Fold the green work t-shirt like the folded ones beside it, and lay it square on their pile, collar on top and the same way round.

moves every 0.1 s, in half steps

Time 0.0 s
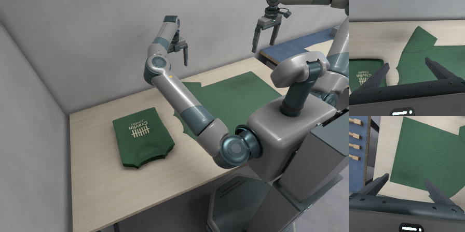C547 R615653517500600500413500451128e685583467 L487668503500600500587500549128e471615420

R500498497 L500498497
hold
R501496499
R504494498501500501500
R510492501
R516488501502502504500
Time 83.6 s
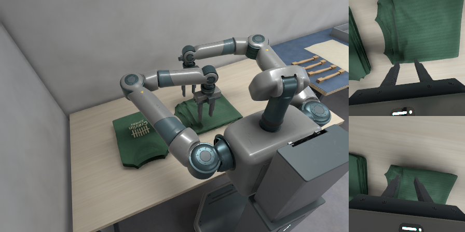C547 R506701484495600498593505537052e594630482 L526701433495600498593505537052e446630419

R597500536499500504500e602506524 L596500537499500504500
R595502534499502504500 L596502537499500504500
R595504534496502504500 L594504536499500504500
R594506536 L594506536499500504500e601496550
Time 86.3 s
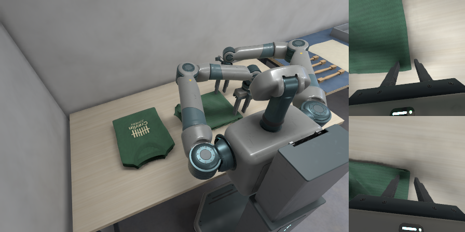C547 R556719503487599495592514536052e647643486 L576719453487599495592514536052e502639443

hold
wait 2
R496498496 L497500497
R488504495 L494506495
R484510494500498500500 L490512493
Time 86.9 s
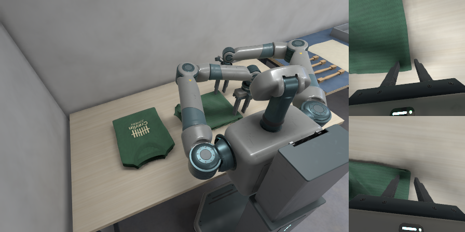C547 R555720503487599495592514536052e646644486 L576720453487599495592514536052e502639443

R484518494 L490518493
R490522493 L493522496
R494522495 L496522496
R496522496 L498520496
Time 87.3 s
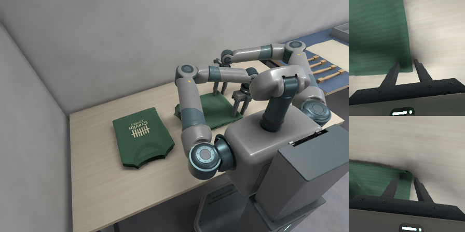C547 R554723503487599495592514537052e645646486 L574723453487599495592514537052e501641443

R497520497 L498514496
R497516497 L500506497
L499500499
hold
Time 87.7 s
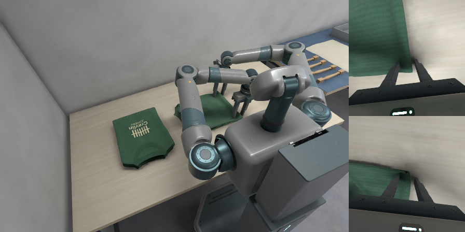C547 R554725503487599495592514537052e644647487 L575724453487599495592514536052e501642444

R500504497 L499502499
hold
hold
hold
R500504497500500500497 L499500499500500500497
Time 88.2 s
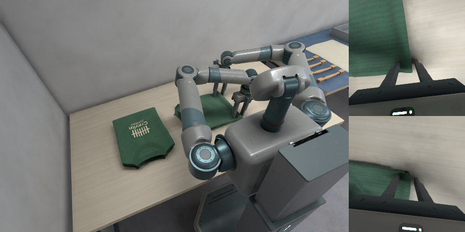C547 R554725503487599495592514537052e644647487 L574725453487599495592514536052e501642444

R498504496 L497502497
R496504496500500500497 L496504496500500500497
L496504496
R494504495500500500497 L496502496500500500497
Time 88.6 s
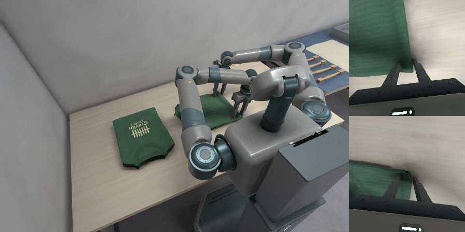C547 R553725502486599495592515537046e644647487 L574725453486599495592514536047e501642444

R494504495 L493502496
R494504495500500500497 L493502496500500500497
R494504495 L493502496
R494504495500500500497 L493502496499500501497
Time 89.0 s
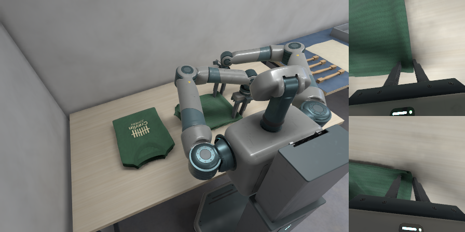C547 R552725502486599495592515537040e644647487 L573725452486599495592515536041e500642444

R494504495 L491504495
R494504495499500501497 L493504496499500501497
R494504495 L491502495499500501500
R494504495497502503497 L491502495499500501497
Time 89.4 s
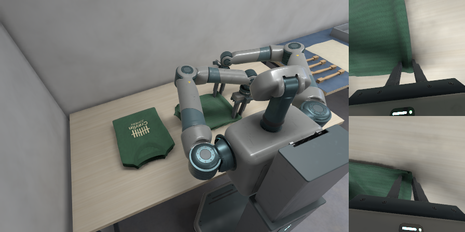C547 R552725502485599494592516537035e644648487 L572725452485599494592516536035e500642444

R494504495 L491502495499500504500
R494506495497500503497 L491504495499500504497
R491504495497500503500 L493504496499500504500
R493504496499500504497 L493502496499500504497
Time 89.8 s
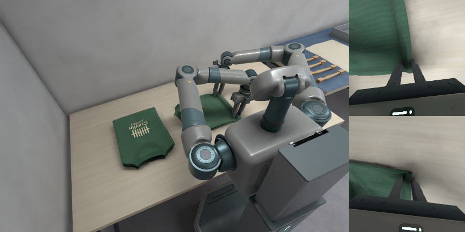C547 R551725501483598493591519536029e644648487 L571725452483598493591519536031e501642444

R491504495499500504500 L491502495497500506500
R494504495499500504497 L491504495497500506497
hold
R496504496499500501497 L496502496499500501497
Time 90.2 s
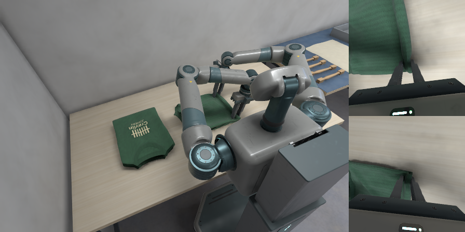C547 R550725501480598492591521536024e645649487 L571725451480598492591522536027e502642444

hold
R497504497500500500497 L497502497500500500497
L497504497
R500504497 L497504497500500500497
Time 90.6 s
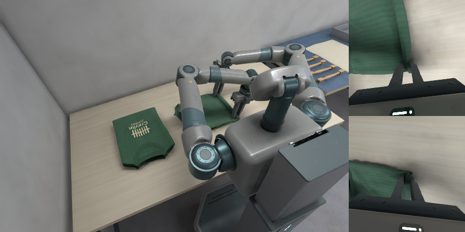C547 R549725501479598492591522536021e645649487 L570725451480598491591522536023e502642444

hold
L499504499500500500497
hold
hold
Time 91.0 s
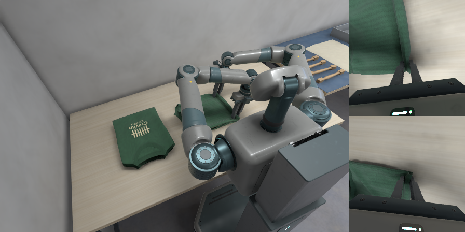C547 R549725501479598492591522536021e645649487 L570725451480597491591522536020e502642444

L500504497501500499497
hold
hold
hold
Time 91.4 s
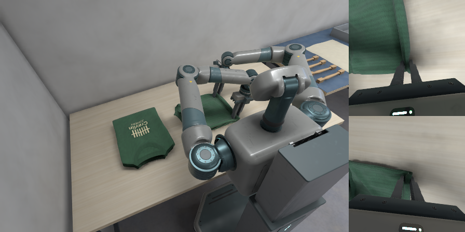C547 R549725501479598492591522536021e645649487 L570725451480598492591522536018e502642444

R499504499499500499490 L499504499500500500491
R497502497499500499490 L497504497500500500491
R496502496500500500491 L496504496500500500495
R496504496501500499493 L496502496500500500495
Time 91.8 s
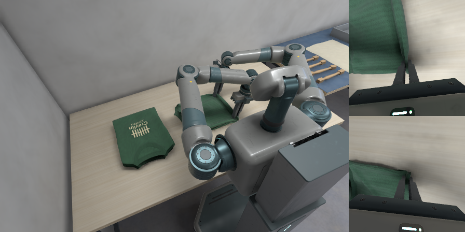C547 R549724501479597492591522536012e645649487 L570725451479598492591522536010e502642444

R498506496501500499494 L496502496
R498504496500500497495
R500504497500500497495
R500504497499500499495
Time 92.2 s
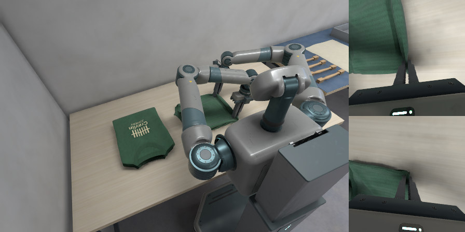C547 R549724501479598492591522536009e645649487 L570725451479597492591522536008e502642444

hold
hold
R500506497501500499500
hold
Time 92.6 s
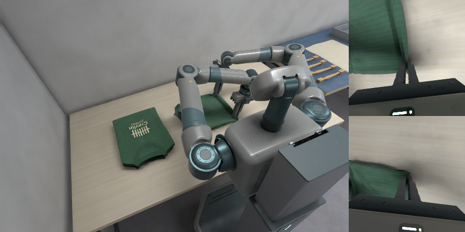C547 R549724501479597492591522536009e645649487 L570725451479597492591522536008e502642444

hold
hold
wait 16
R497500497500498497500 L494496495501498499500
R494492495500496497500 L490488493501496496500
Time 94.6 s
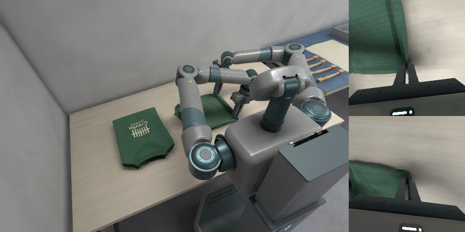C547 R549724501480598492591522536009e645649487 L570724451479598492591522536008e501641444

R488480492501496496500 L485476492
R482470490501496496500 L480466490501498496500
R475458489503498494500 L475456489501500496500
R469450486503500494500 L469448486503500494500
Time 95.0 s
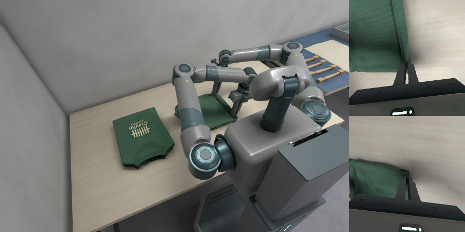C547 R547720500482598492590520538008e641647487 L567720450482598492591520538008e497639443

R462440482503500494500 L462442482503500494500
R456434480504500493500e446454500 L456436480504500493500
R451428477504500493500e435446498 L451428477504500493500
R446422476505502491500 L445424475502500491500
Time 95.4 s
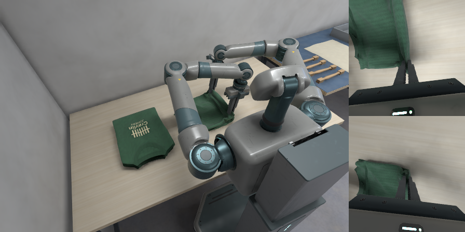C547 R540711497486599494591516538008e633640487 L561710448486599494591515538008e487633439

R442420475505500491500 L440422474502502491500
R439420472504500490500 L438420474502502491500
R439420472502500491500 L436420472504502493500
R439422472502502491500 L436422472504500493500
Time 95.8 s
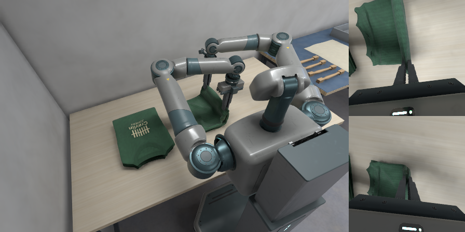C547 R532700494490599496592511538008e621631486 L552699444490599496592511537008e474626433

R439420472505502491500 L437422471502500491500
R439420472505500491500e415448475 L439422472502500491500
R439420472505500491500e415444469 L439422472502500491500
R440420474505500491500 L439420472504500493500
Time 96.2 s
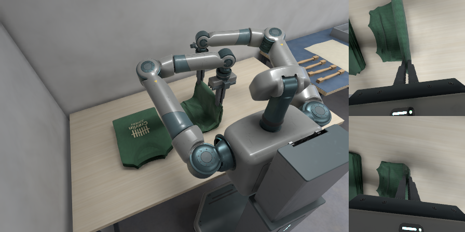C547 R521685490496600498592505538008e608622482 L541685440496600498593505537008e461620425

R442420472505500491500 L439420472504500493500
R443418473504500493500 L442418472504500493500
R445418472 L443418473
R448416475503502497500 L446416473500502497500
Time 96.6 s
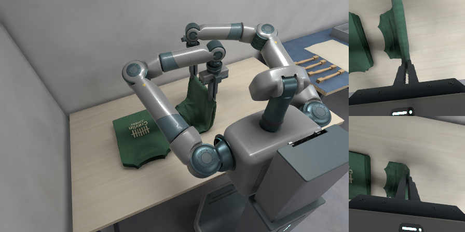C547 R511672486500600500593500538008e595615477 L531672436500600500593500537008e450616415

R450414474e432460456 L448414475
R452412476e434460454 L450414474
R453410477e436460451 L455412476
R456410477e436464451 L456412477e478452440
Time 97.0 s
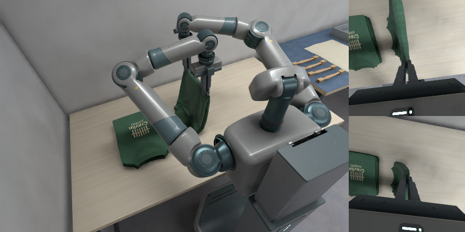C547 R503658482501600500593499537008e585608469 L522658432501600500593499537008e444610407

R464414481e441468449 L462412479e485440436
R471418482e443472449 L468416482e490446443
R478424483e449474452 L476422484e496458456
R482430487e454478456 L482430487e501460460
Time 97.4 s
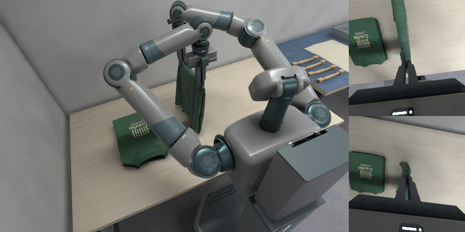C547 R497645479501600500593499537008e576602461 L516645429501600500593499537008e442601397

R488440489e460482461 L487440491e503456460
R493448493500502500500e466486467 L491448492e505462467
R498458493 L495458493
R500466494 L500466494
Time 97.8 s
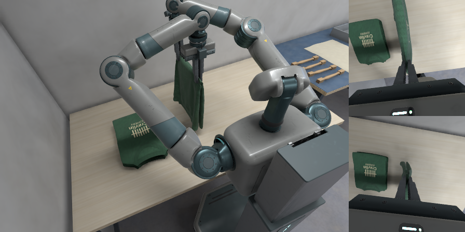C547 R495636478501600500593499537008e571599456 L514636428501600500593499537008e442595391

R501478496
L501488499
hold
hold
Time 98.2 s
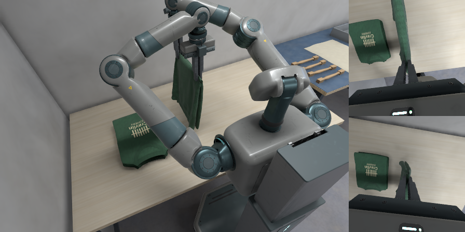C547 R494634478501600500593499536008e569598454 L514634428501600500593500537008e443594391

L504498498
hold
L504498498
R506498500
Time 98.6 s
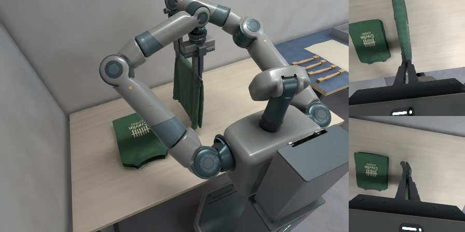C547 R494634478501600500593499536008e569598454 L514634428501600500593500537008e443594391

R507498501 L506498500
R510498501 L508498500
hold
hold
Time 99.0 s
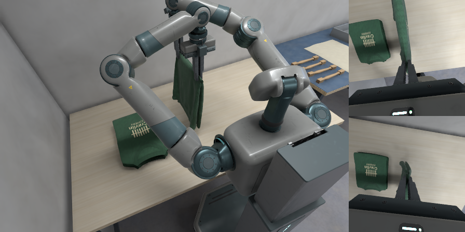C547 R495634478501600500593499536008e570598455 L514634428501600500593500537008e443594391

hold
R503500497
hold
hold
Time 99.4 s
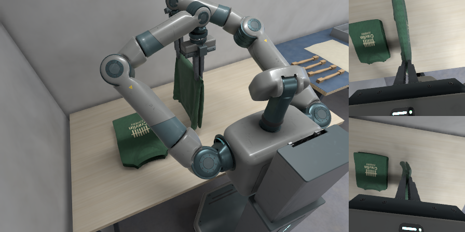C547 R495634478501600500593499536008e570598455 L514634428501600500593500537008e443593391

hold
hold
hold
hold
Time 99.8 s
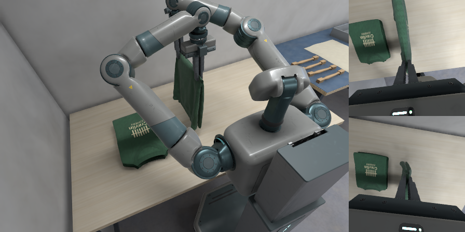C547 R495634478501600500593499536008e570598455 L514634428501600500593500537008e443593391

hold
hold
hold
hold
hold
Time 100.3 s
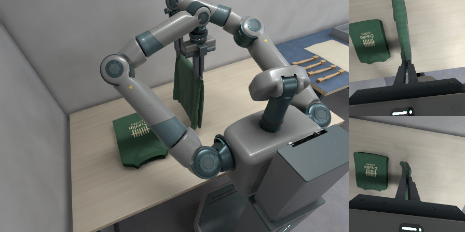C547 R495634478501600500593499536008e570598455 L514634428501600500593500537008e443594391

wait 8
R507496495500502500500 L504498493501504501500
R514496491499506501500 L504498487501508501500
R520494486500510500500 L502496477503514500500
R527494481500516500500 L500496473501516499500
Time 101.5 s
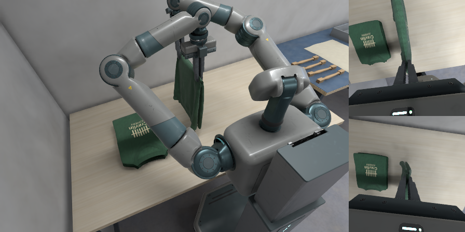C547 R497634477501600500594499533008e572598456 L514633426500600501595499532008e443594391

R533494478500520500500 L498494466501520499500
R538494472500522500500 L496494462499522499500
R545494468500526500500e549482514 L495494455499526499500
R547492462500530497500e550478507 L493494451499530499500
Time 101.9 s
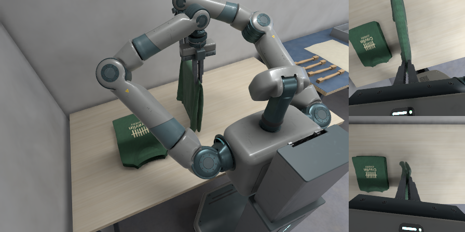C547 R502633473501600501598499521008e580595458 L513633420501600501598499520008e440595388

R553492456500534497500 L490492445501534499500
R555492447500538497500 L485492441501538499500
R558492442500542497500 L481492437500542497500
R559492434499544499500e558470498 L475492435499544499500e468512464
